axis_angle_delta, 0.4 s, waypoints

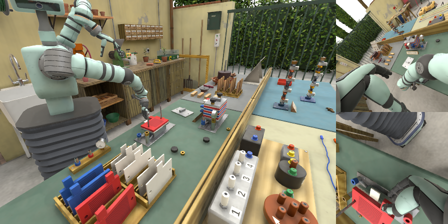R 430 -143 69, -4 -100 -3, -11 3 -99, 20, tips 13 24 105, 15 56 106, 3 56 106. L 283 -46 452, -1 1 -100, -100 -3 1, 81, tips 13 10 103, 18 -89 104, 3 -90 105. Base. Camera 106 -1010 537, 43 79 -44, 87 -49 -3

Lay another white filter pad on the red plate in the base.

right position: -2.3 2.1 0.7; rotation: 0.92 0.38 0.10 9.3; gripper: 3.1; thumb: 0.0 -0.6 0.0; index: 0.2 0.5 0.0; middle: 0.1 0.6 -0.1
left position: 0.0 0.0 0.0; rotation: 0.96 0.28 0.03 0.1
base: 0.0 0.0 0.0
